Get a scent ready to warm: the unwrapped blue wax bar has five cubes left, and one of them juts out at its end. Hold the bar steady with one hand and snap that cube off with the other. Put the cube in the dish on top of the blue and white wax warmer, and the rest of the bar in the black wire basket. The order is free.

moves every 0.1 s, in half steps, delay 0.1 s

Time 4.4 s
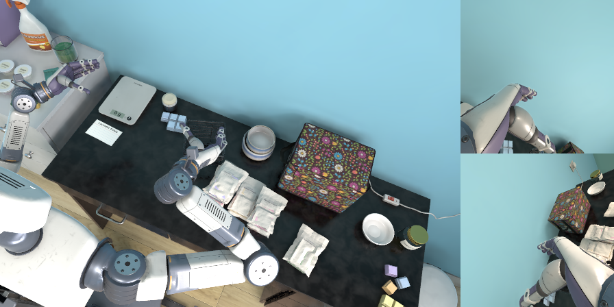C561 R495702377480518596593535513096t515488623i521606624m504606625r487607622l472604602e536732292 L399724438600499495495512401096t515512623i521394624m504394625r487393622l472396602e323786362

hold
B500500506
B500500521
B500500539
B500500553
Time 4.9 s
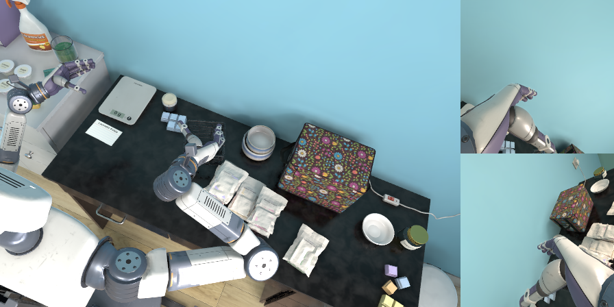C561 R491702381476518595592535516096t515488623i521606624m504606625r487607622l472604602e536732295 L393724438600499498498512401096t515512623i521394624m504394625r487393622l472396602e321786360

B500500555
B500500546
B500500531
hold
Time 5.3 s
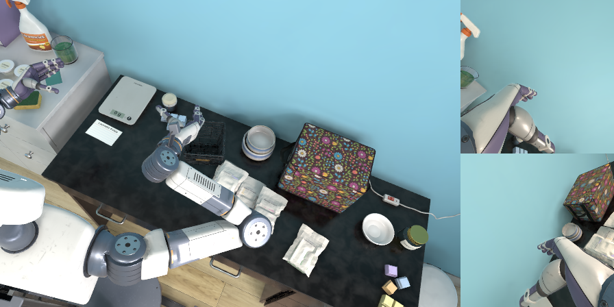C561 R475702394463518591589535530096t515488623i521606624m504606625r487607622l472604602e533732316 L370725436599499513513512402096t515512623i521394624m504394625r487393622l472396602e310786348

hold
hold
hold
hold
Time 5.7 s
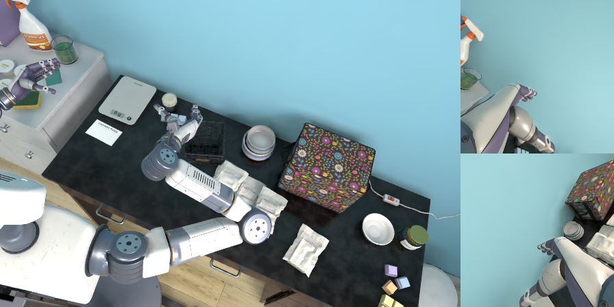C561 R475702395462518591589535530096t515488623i521606624m504606625r487607622l472604602e532732319 L369724436599499514514512402096t515512623i521394624m504394625r487393622l472396602e309786347

hold
Li499500500m500504500
Li498500500m500524497r500516501l500505502
Li496500500m501551480r500543492l502529507
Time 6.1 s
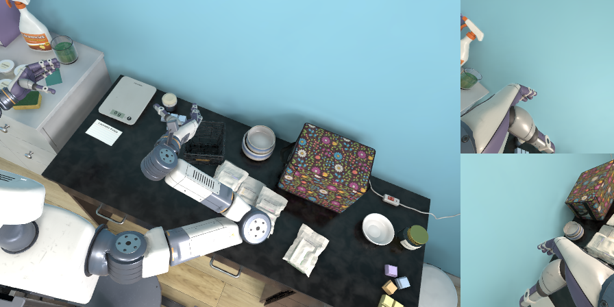C561 R475702395462518591589535530096t515488623i521606624m504606625r487607622l472604602e532732319 L369724436599499514514512402096t515512623i521394624m504396625r487393622l472396602e309786347

Li495500500m502556456r502563465l506558492
Lm502536456r503549448l507559464
Lm501513472r502524457l505535455
Lm501503491l502509465
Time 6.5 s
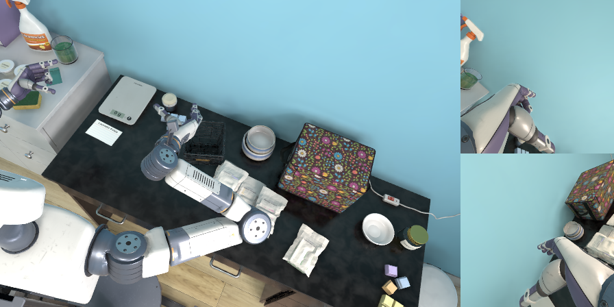C561 R475702395462518591589535530096t515488623i521606624m504606625r487607622l472604602e532732319 L369724436599499514514512402072t515512623i516396624m506455582r490459581l479460584e309786347

Lm500501495r500500495l500500488
Lr500500498l501500498
Lr500500498l500500498
Ri501500500m501500500r500484501l500495502 Lr500500498
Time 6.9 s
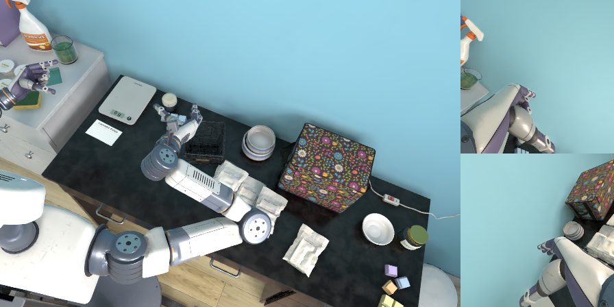C561 R475702395462518591589535530096t515488623i521606624m504606625r487607622l472604602e532732319 L369724436599499514514512402071t515512623i515396624m506457575r490460570l479462563e309786347

Ri502500500r500456492l502471507 Lr500500498l500500498
Rm502500500r502437465l506442492 Lr500500498l500500499
Ri502500500r503451448l507441464 Ll500499499
Rr502477456l505465455 Lr500499499
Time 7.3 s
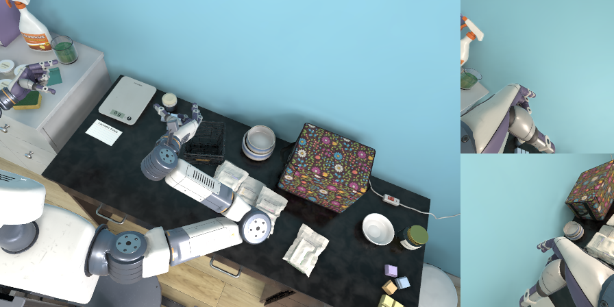C561 R475702395462518591589535530096t515488623i523605624m505606625r488550602l475560605e532732319 L369724436599499514514512402071t515512623i515396624m506457575r490461567l479462560e309786347

Rr501496479l501492465
Rr500500495l500500488
Rr500500498l500500495 Lt500497501i500503501
R500510507498496497500r500501496l501500497 L503502501499500503500t500488501i500511501
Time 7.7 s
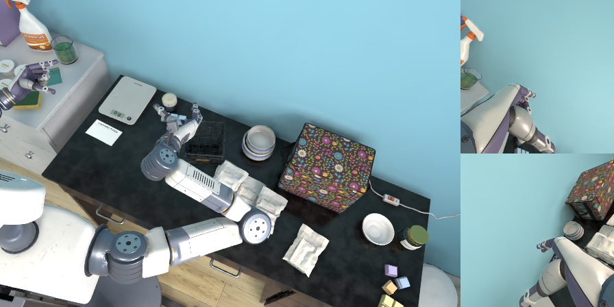C561 R475702395462518591589535530096t515488623i524605624m506606625r490539570l479539562e532732319 L369724436599499514514512402071t515512623i515396624m506457575r490460566l478461560e309786347

R498522516495492492500l501500498 L506506498500500504500t500489501
R497538525492486484500r500500498l500500499 L512512497501500509500t500494500i500504500
R495554537489482479500 L518518495500500512500t500497500i500501500
R495564544487478475500 L524522496501498516500t500495500i500504500m500500499r500500499
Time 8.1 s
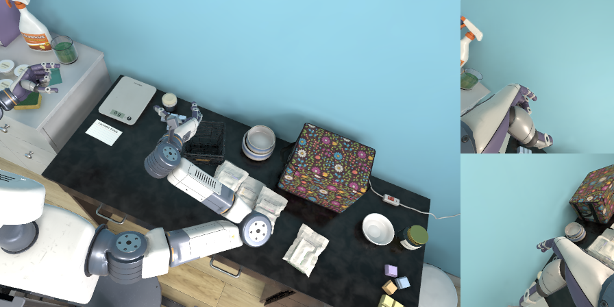C561 R474708399457525587589529536096t515488623i524605624m506606625r490540566l479539560e532733316 L371726435599504514513513402055t515502624i515406626m506457575r490460566l478461560e309785347

R494564547487478475500 L527524494500498519500t500498500i500501500
R494564547487476473500 L530526495501500521500t500495500i500502500
R492564546487476473500 L530528495501500521500t500501500i500498500
R492564546485476474500 L530528495500498522500m500500501
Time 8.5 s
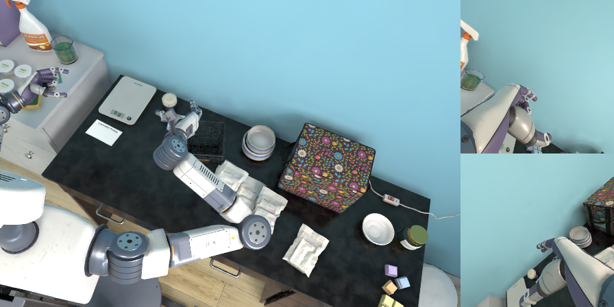C561 R472722408450541576586517548096t515488623i524605624m506606625r490540566l478539560e532736314 L376732434598517514512515402050t515497624i515408626m506456574r490460566l478461560e308785347

R493564545485478474500 L531528492499498520500
R493566545485478474500 L531528492501498521500
R492564546488478474500 L530528495501500521500
R492564546488478474500 L532526494500500522500
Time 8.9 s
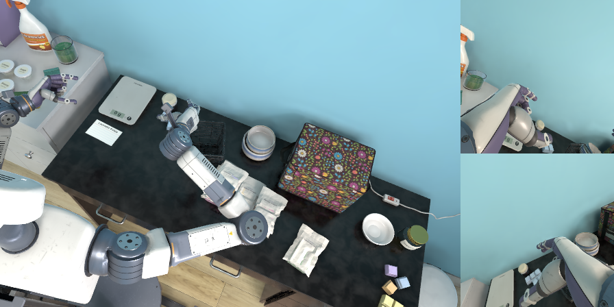C561 R470736417448558562579507560096t515488623i524605624m506606625r490540566l478539560e531739317 L382738433594531516511517402052t515499624i515407626m506457575r490460566l478461560e309785348

R492564546485478474500 L532526494500500522500
R492564546485478474500 L530528495500498519500
R490564547485476474500 L530528495500498519500
R490566547485476474500 L532528494501498521500
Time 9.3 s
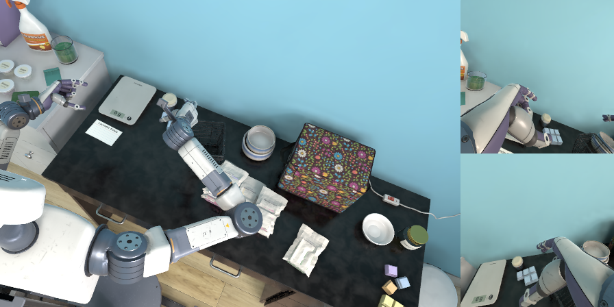C561 R469750426451573548569499573096t515488623i524605624m506606625r490540566l478539560e528741323 L389745432588544516509518402052t515499624i515407626m506457575r490460566l478461560e310784350

R490564547488478474500 L532528494500500522500
R490566547487478473500 L531530492500500522500
R489564545487478473500 L532528494501500521500
R489564545485478474500 L532528494501500521500
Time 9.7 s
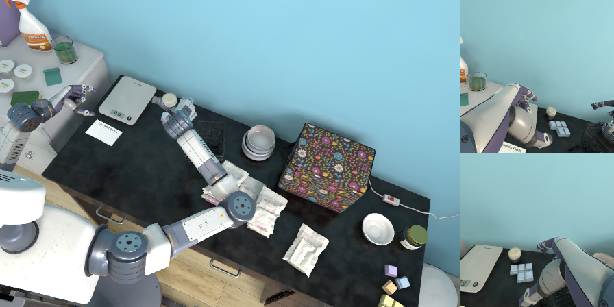C561 R467764435460586532555494583096t515488623i524605624m506606625r490540566l478539560e522743332 L395751431581557517507519402052t515499624i515407626m506457575r490460566l478461560e313784353

R489568545487478475500 L532528494500498522500
R490564547487478475500 L532526494501498521500
R489566545487478473500 L532528494500500519500
R487564546487476473500 L532530494501500521500
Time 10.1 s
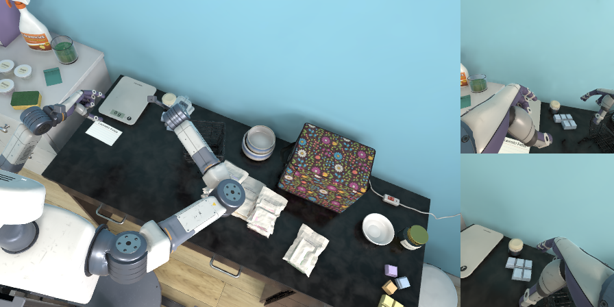C561 R465778444472594517539495592096t515488623i524605624m506606625r490540566l478539560e515743341 L401757430571568518505521402052t515499624i515407626m506457575r490460566l478461560e318784356

R488568544488476474500 L530528495500498522500
R489570545488478474500 L532528494500498522500
R489576545488480474500 L532528494500500519500
R491576534490484480500 L529524493501500516500
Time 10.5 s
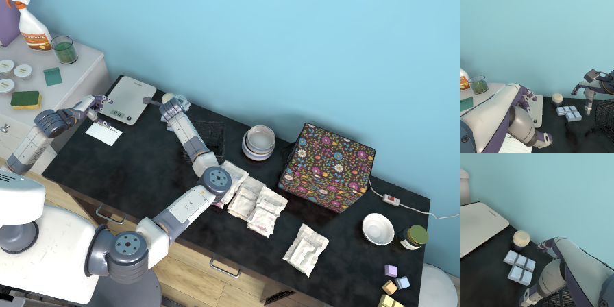C561 R463793453489599505523498597096t515488623i524605624m506606625r490540566l478539560e505744352 L407763428560578518502521402052t515499624i515407626m506457575r490460566l478461560e323784359

R492578522494488487500 L523522495501500516500
R497566509497494492500 L517514496500500512500
R499548503 L513510499500500507500
R500526500 L508506497
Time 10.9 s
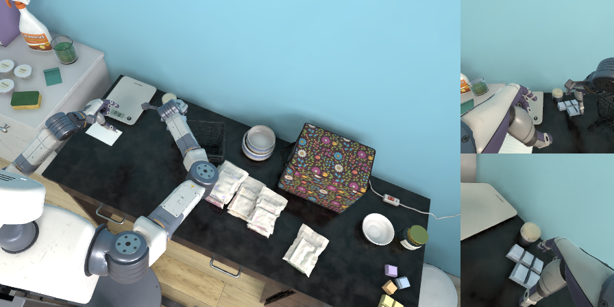C561 R462807457497600500515500599096t515488623i524605624m506606625r490540566l478539560e495747357 L411768428553583519500522402052t515499624i515407626m506457575r490460566l478461560e327783361

hold
L500500500
hold
hold
R505512508t500505501i500492501m500495500 L500500500
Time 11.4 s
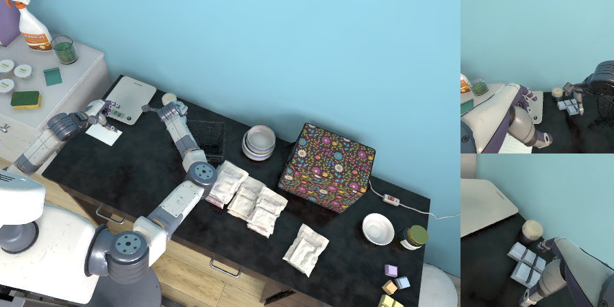C561 R462809457497600500515500599096t515488623i524605624m506606625r490540566l478539560e494748357 L412768428552583519500522402052t515499624i515407626m506457575r490460566l478461560e328783361

R508524516
R505536516i500493501m500495500
R502540511t500507500i500495500m500495500
R500538504i500495500m500495500
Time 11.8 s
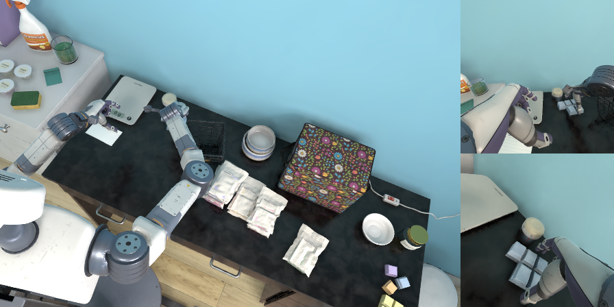C561 R463815459497600500515500599091t515493624i524597626m506601625r490540566l478539560e491749359 L412768428552583519500522402052t515499624i515407626m506457575r490460566l478461560e328783361

R501530502t500506500m500495500
R501516502t500506500i500496500m500495500
R500508500t500507500i500495500m500495500
Rt500507500i500501500m500495500
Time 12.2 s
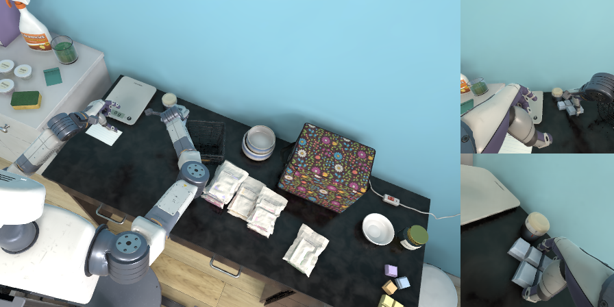C561 R463820460497600500515500599078t515500624i524592625m506595625r490540566l478539560e488751359 L412768427552583519500522402052t515499624i515407626m506457575r490460566l478461560e328783361

Rt500501500i500501500m500495500
Rt500502500i500499500m501500500
Rt500514501i499491501m500494500r500501498l501501499
Rt501528499i499485500m500488499r500500497l501500497
Rt502538496i499481500m500483498l501501497
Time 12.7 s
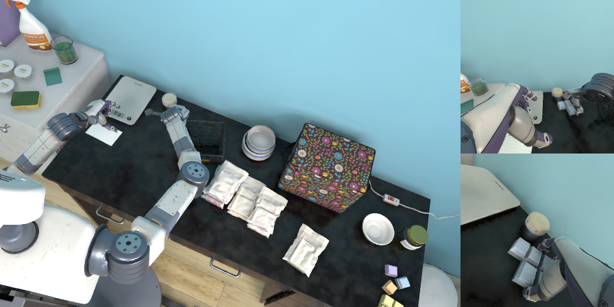C561 R463820460497600501515500599075t515503624i524592625m506592625r490540565l479539559e488751359 L412768427552583519500522402052t515499624i515407626m506457575r490460566l478461560e328783361

Rm500483498r500500497
Ri499481500r500500497l501500497
Rr500500497l500500498
Rr500500497l500500498
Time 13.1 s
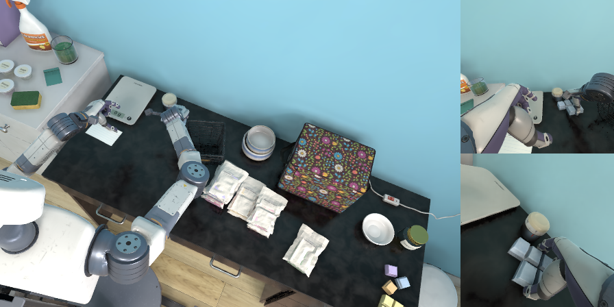C561 R463820460497600500516500599073t515504625i524592625m506592625r490540562l479539556e488751359 L412768427552583519500522402052t515499624i515407626m506457575r490460566l478461560e328783361

Rr500500497l500500498
R500494500501500502500 L501502502
R500482500m499483498r500501497l500501498 L503504501
R498462497503498505500 L506508501
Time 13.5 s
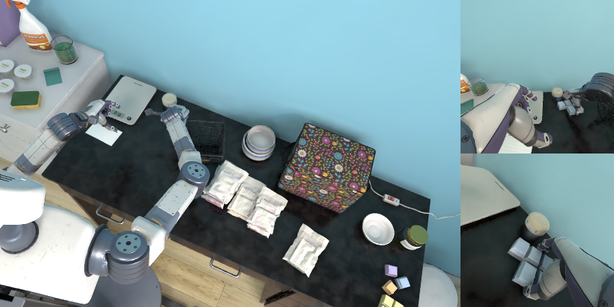C561 R463819460497600500516500599073t515504625i524592625m507592625r490540559l479540553e488751359 L412769428552583519500522402052t515499624i515407626m506457575r490460566l478461560e328783361

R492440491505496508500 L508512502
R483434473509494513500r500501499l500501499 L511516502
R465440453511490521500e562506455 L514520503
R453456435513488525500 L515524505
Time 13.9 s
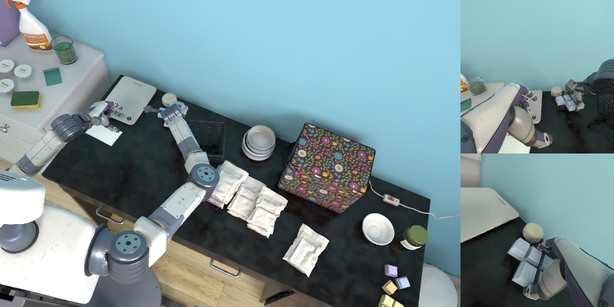C561 R460808456489599505512496599073t515504625i524592625m506592625r490541557l478541552e496749356 L414771428552583518500521402052t515499624i515407626m506457575r490460566l478461560e329784361

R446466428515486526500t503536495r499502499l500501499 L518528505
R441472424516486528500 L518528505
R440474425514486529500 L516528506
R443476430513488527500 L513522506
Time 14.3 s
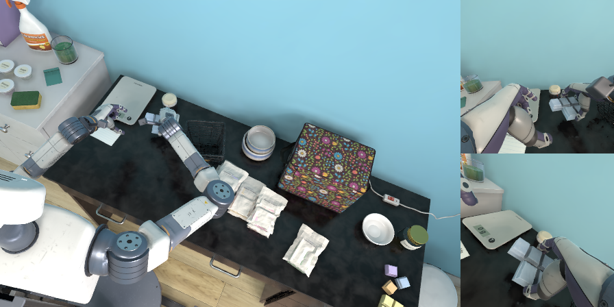C561 R449801442470595513505487599073t515504625i524592626m506592625r490543556l478542551e508753344 L417777429552583518500521402052t515499624i515407626m506457575r490460566l478461560e331785359

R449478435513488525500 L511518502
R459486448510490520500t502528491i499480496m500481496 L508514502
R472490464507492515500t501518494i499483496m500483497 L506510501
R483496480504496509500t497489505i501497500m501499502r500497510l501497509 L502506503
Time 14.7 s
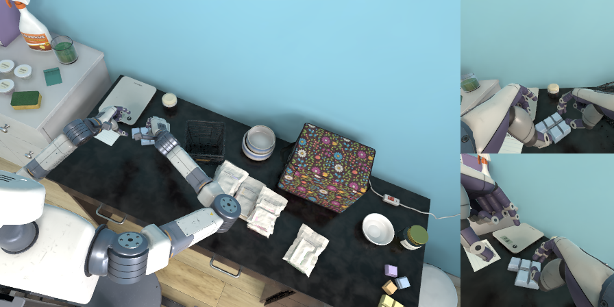C561 R438796430455587518500479598009t518544618i523567624m506569622r490543556l478542551e514757334 L420780430552583518500521402052t515499624i515407626m506457575r490460566l478461560e332786358

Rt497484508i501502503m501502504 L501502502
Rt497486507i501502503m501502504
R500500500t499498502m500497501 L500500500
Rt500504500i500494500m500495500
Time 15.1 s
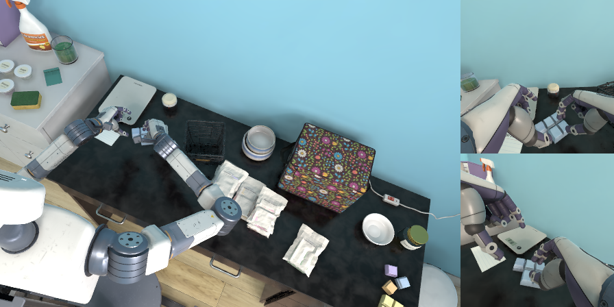C561 R437796428452586519499478598018t515533624i523565626m507567625r490540565l479539559e514758332 L420781430552583518500521402052t515499624i515407626m506457575r490460566l478461560e333787358

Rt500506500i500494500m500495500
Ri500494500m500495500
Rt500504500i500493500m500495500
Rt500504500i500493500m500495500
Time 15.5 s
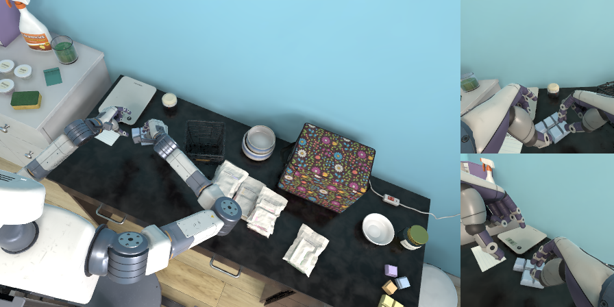C561 R437796428452586519499478598006t515539624i524558626m507561625r490540566l479539560e514758332 L420781430552583518500521402052t515499624i515407626m506457575r490460566l478461560e333787358

Rt500497500i500501500m500501500
Rt500480500i500518499m500514500
Rt500469500i502531499m500522500
Rt500464500i501532500m500533500
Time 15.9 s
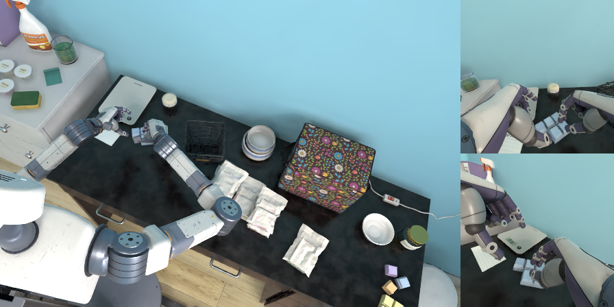C561 R437796428452586519499478598019t515531625i524563626m507566626r490540566l479539560e514758332 L420781430552583518500521402052t515499624i515407626m506457575r490460566l478461560e333787358

Rt500466499i500536498m500529501
Rm500520501
Ri499515498m500515499
Rt500494498
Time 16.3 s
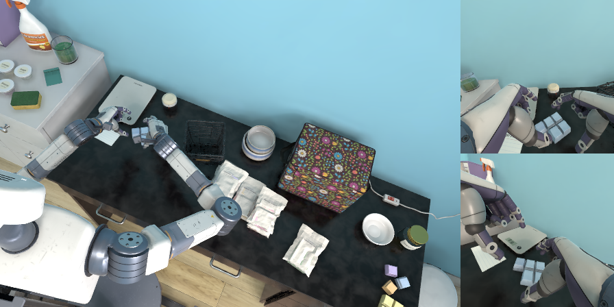C561 R437796428452586519499478598094t515492624i524604624m507599627r490540566l479539560e514758332 L420781430552583519500521402052t515499624i515407626m506457575r490460566l478461560e333787358

hold
hold
hold
R500502514494496499500 L484496498500500496500
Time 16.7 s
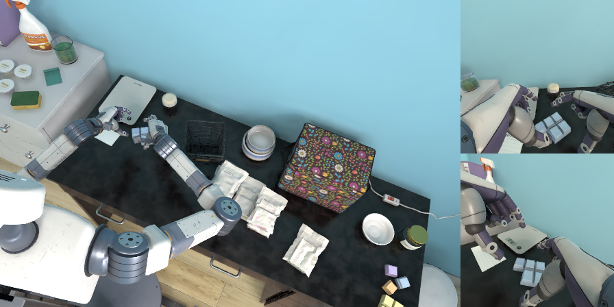C561 R437796428452586519499478598096t515488623i524606624m507606625r490540566l479539560e514758332 L420781430552583519500521402052t515499624i515407626m506457575r490460566l478461560e333787358

R499506532488490496500 L467490497499500491500
R499512553481482493500 L440482496499500484500
R498522563477480494500 L419476493498500478500
R500538555481482493500 L408472490496500476500
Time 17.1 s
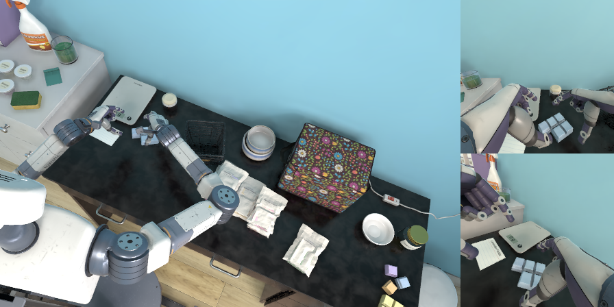C561 R437798435454589506490488599096t515488623i524606624m507606625r490540566l479539560e512753340 L412778429558579518502521402052t515499624i515407626m506457575r490460566l478461560e327787355

R498554537486488497500 L411472491499500477500
R501554516493494497500 L434478493500500481500
R502538506 L458486494500500488500
R502522499500500500500 L481492496498500494500
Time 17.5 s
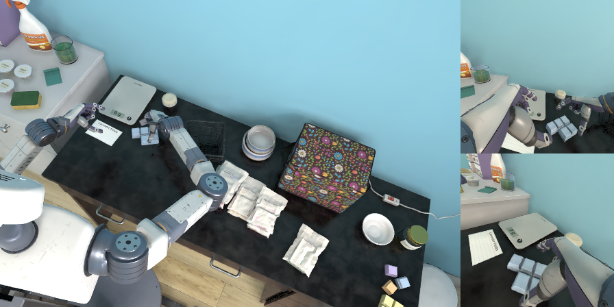C561 R437808441456590495482497598096t515488623i524606624m507606625r490540566l479539560e503751349 L396773428570570518505520402052t515499624i515407626m506457575r490460566l478461560e311786347

hold
hold
hold
hold
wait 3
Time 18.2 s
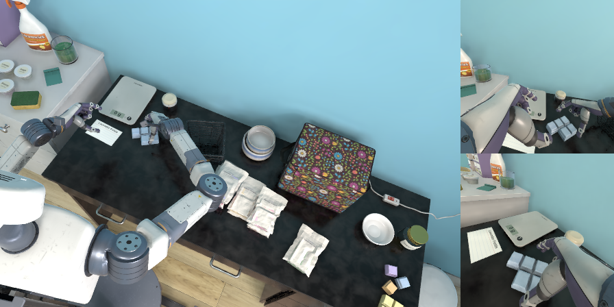C561 R437809441456590495483497598096t515488623i524606624m507606625r490540566l479539560e503752349 L394772427571569517506519402052t515499624i515407626m506457575r490460566l478461560e308786345

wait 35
R496512500t500508502i500494501m500495500
R493526500t500511502i500491501
R493538500i500492501m500495500
R497540499t500506500i500494500m500495500
